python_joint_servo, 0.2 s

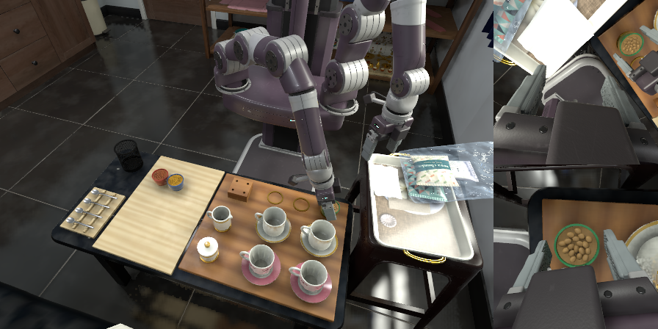R joints -50 57 7 85 -138 -24 88, 339 241 49, -8 34 -94, 97 24 0, 74. L joints 40 2 4 144 0 30 0, 231 333 223, 0 0 -100, 65 -76 0, 78. Torso joints 364. Base. Camera 937 179 822, -64 -23 -73, -33 94 -1
right.servo_j([-0.873, 1.000, 0.125, 1.475, -2.400, -0.425, 1.536])
right.gripper.move(0.074)
left.servo_j([0.699, 0.030, 0.070, 2.512, 0.002, 0.524, 0.005])
left.gripper.move(0.078)
torso.move(0.364)
base.move(0.000, 0.000, 0.000)

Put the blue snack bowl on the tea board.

right.servo_j([-0.851, 0.919, 0.124, 1.543, -2.422, -0.444, 1.538])
left.servo_j([0.699, 0.031, 0.070, 2.511, 0.002, 0.527, 0.005])
